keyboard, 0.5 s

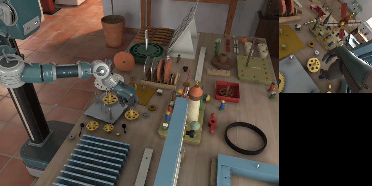R -68 726 839, 0 100 0, 100 0 -8, 25, tips 15 27 124, 24 67 125, 6 67 125, -10 40 66, -21 39 59. Base. Camera 1622, -1 62 79, 100 2 0

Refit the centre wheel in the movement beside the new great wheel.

> d2 f13 w1 e1 x1
